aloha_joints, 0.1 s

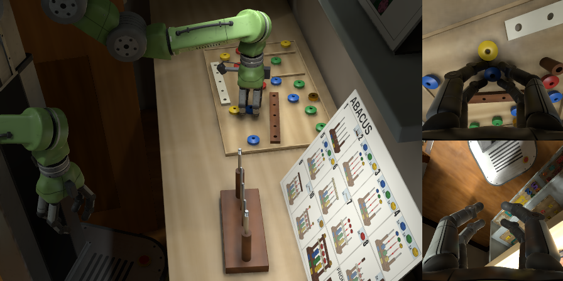R joints -8 -67 32 129 141 116 86, 168 -185 65, 0 0 -100, 46 89 0, 30, tips 18 -23 146, 18 23 147, -18 23 147, -18 -23 147. L joints 21 -15 49 63 42 -121 -63, 442 333 24, 0 0 -100, -11 99 0, 17, tips 18 16 146, 18 -17 146, -18 -17 146, -18 17 146. Torso joints 726. Base. Camera 721 -855 982, -24 71 -66, 96 29 -4
[0.359, -0.266, 0.864, 1.103, 0.724, -2.110, -1.091, 0.13, 0.018, 0.016, 0.146, 0.018, -0.017, 0.146, -0.018, -0.017, 0.146, -0.018, 0.017, 0.146, -0.142, -1.163, 0.565, 2.252, 2.464, 2.029, 1.509, 0.23, 0.018, -0.023, 0.146, 0.018, 0.023, 0.147, -0.018, 0.023, 0.147, -0.018, -0.023, 0.147, 0.726, 0.000, 0.000, 0.000]

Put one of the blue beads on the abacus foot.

[0.359, -0.268, 0.855, 1.109, 0.713, -2.090, -1.095, 0.07, 0.018, 0.012, 0.146, 0.018, -0.013, 0.146, -0.018, -0.013, 0.146, -0.018, 0.013, 0.146, -0.142, -1.163, 0.565, 2.252, 2.464, 2.029, 1.509, 0.24, 0.018, -0.023, 0.147, 0.018, 0.023, 0.147, -0.018, 0.023, 0.147, -0.018, -0.023, 0.147, 0.726, 0.000, 0.000, 0.000]
